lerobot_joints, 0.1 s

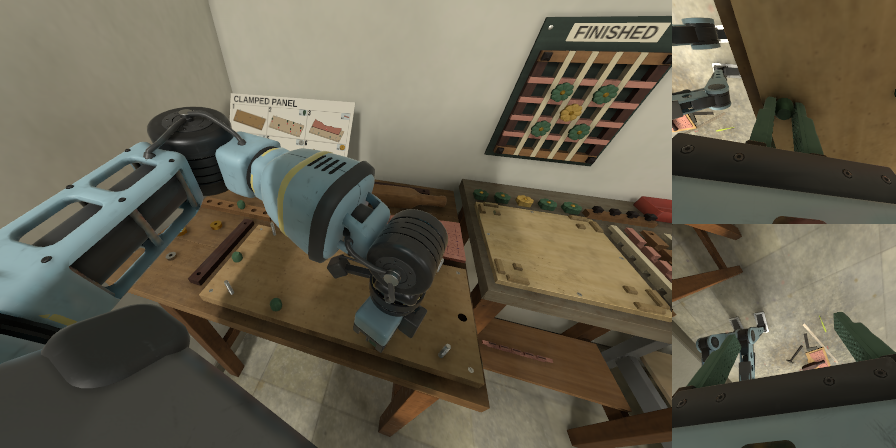R joints 157 83 -105 124 104 -103 42, 379 -399 955, 0 1 -100, 1 -100 -1, 110. L joints 131 23 -100 119 -86 81 -7, 396 51 837, -1 1 -100, 98 -21 -1, 21. Torso joints 320. Base. Head 29 41. Camera 215 40 1228, 66 36 -66, 48 -88 0
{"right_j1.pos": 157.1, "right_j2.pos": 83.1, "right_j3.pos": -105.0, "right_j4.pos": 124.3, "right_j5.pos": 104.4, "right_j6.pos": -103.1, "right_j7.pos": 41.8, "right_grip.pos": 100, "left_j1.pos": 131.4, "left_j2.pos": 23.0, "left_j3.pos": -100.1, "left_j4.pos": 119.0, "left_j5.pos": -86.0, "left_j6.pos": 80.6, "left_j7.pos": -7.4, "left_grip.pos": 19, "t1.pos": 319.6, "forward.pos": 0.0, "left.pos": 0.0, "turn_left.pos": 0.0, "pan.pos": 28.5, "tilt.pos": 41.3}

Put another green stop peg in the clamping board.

{"right_j1.pos": 157.1, "right_j2.pos": 83.1, "right_j3.pos": -105.0, "right_j4.pos": 124.3, "right_j5.pos": 104.4, "right_j6.pos": -103.1, "right_j7.pos": 41.7, "right_grip.pos": 100, "left_j1.pos": 131.1, "left_j2.pos": 23.0, "left_j3.pos": -100.3, "left_j4.pos": 119.0, "left_j5.pos": -86.5, "left_j6.pos": 80.4, "left_j7.pos": -7.3, "left_grip.pos": 29, "t1.pos": 319.6, "forward.pos": 0.0, "left.pos": 0.1, "turn_left.pos": 0.0, "pan.pos": 28.5, "tilt.pos": 41.3}
